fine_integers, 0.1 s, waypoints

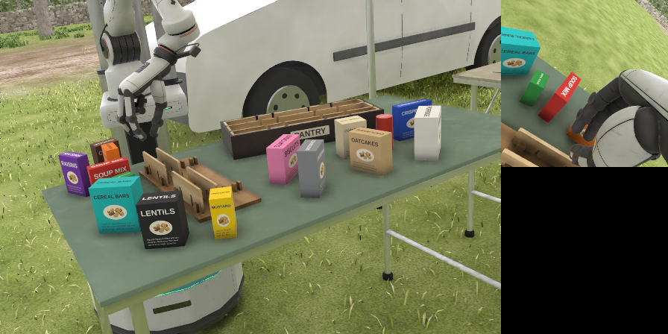R 606 36 143, 3 -7 -100, 30 -95 8, 14, tips 21 48 176, 34 84 178, 8 84 178, -14 57 94, -31 55 85. Base. Camera 1948 50 491, -92 17 -34, 23 97 -12
60618,3628,14329,30321,4597,247,1413,2075,4845,17606,3382,8371,17767,839,8406,17786,-1433,5665,9397,-3054,5507,8464,0,0,0

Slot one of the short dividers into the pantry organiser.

60586,3624,11825,30315,4599,256,1422,2074,4823,17610,3388,8455,17770,837,8410,17783,-1442,5662,9410,-3007,5506,8453,1,0,1
